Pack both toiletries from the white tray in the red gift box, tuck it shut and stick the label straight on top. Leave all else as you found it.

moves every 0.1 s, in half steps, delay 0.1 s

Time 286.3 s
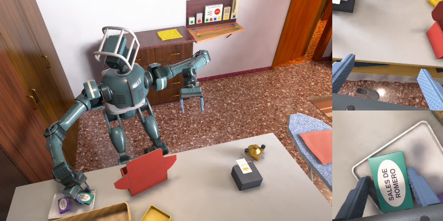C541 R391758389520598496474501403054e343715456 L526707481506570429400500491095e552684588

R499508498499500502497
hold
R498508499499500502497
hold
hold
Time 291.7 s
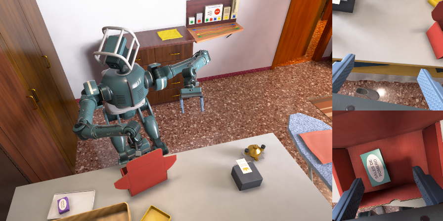C541 R458733415509598482412500453073e385702450 L526707481506570429400500491095e552684588

R395502457
R398502460500498500500e418504504
R398500460
R398502460
R398504460
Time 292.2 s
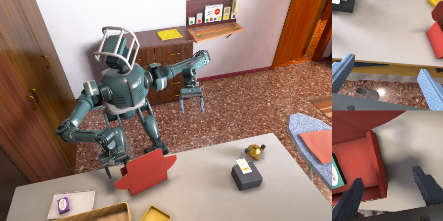C541 R431733404510598482412500452073e364704450 L526707481506570429400500491095e552684588

R397508463
R395512465
R394516468
R394518470e439504521
R397522471e446504523
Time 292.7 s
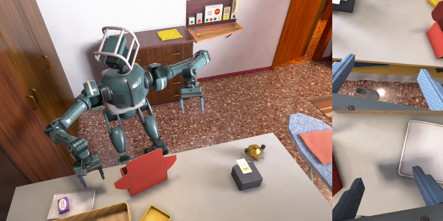C541 R401736394510598482412500452073e344707455 L526707481506570429400500491095e552684588

R397522471e451504523
R394524470e457506524
R399520472e465504521
R413518476e474504516
R432516481e482500510
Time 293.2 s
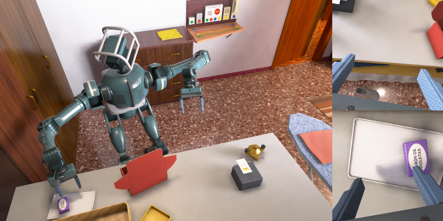C541 R374741387510598482412500452073e334708461 L526707481506570429400500491095e552684588

R461508489e490500507
R486502496
R500500500500498500500
hold
hold
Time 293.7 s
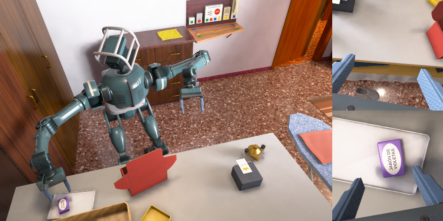C541 R367743385510598482412500452073e333708461 L526707481506570429400500491095e552684588

hold
hold
hold
R502500501
hold
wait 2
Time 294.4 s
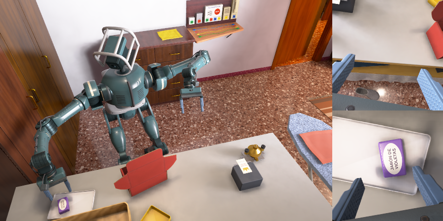C541 R367743385510598482412500452073e333708461 L526707481506570429400500491095e552684588

R501510489500504500497
R500522479500506500500
R503534474500506500497
R501538475500506500500
R500538481500506500497
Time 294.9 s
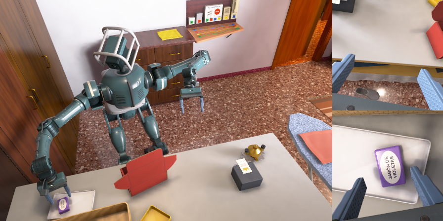C541 R367749380509598482410501455067e336710459 L526707481506570429400500491095e552684588

R500534492
R501530498
R502526499
R500516500
hold
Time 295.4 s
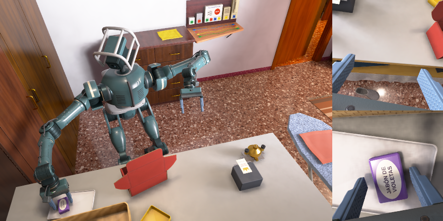C541 R368756379509598482410500457064e337712459 L526707481506570429400500491095e552684588

hold
R500500500500500500497
hold
hold
R500500500500500500497
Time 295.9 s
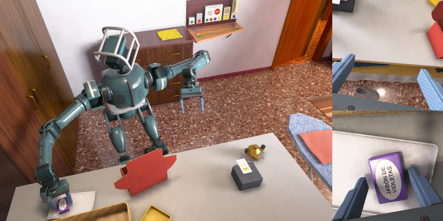C541 R367757379509598482410500457061e337713459 L526707481506570429400500491095e552684588

hold
R500500500500500500497
hold
R500500500500500500497
hold
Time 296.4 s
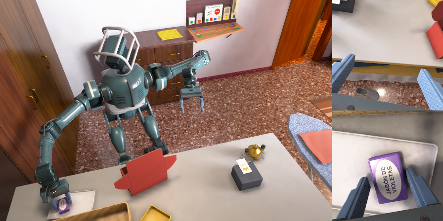C541 R367757379509598482410500457052e337713459 L526707481506570429400500491095e552684588

R500500500500500500497
hold
R500500500500500500497
hold
R500500500500500500497
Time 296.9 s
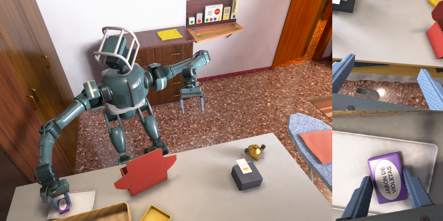C541 R367757379509598482410500457046e337713459 L526707481506570429400500491095e552684588

hold
R500500500500500500497
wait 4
R502474499
R505448503
R529428512
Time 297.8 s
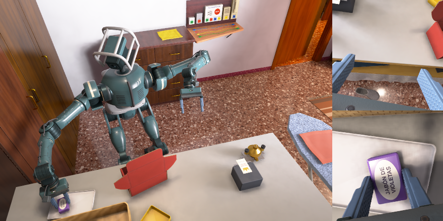C541 R368752379509598482410501457044e337711459 L526707481506571429400500491095e552684588

R553430523
R579444532500498500500
R589462538e515488489
R596474540500498500500e522490489
R596474540e528492487
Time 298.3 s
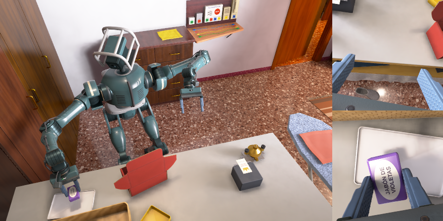C541 R387739387509598482410500456044e341707457 L526707481506570429400500491095e552684588

R598474541500498500500e535492485
R598476539e543488483
R600478540
R602480538500498500500
R600488534
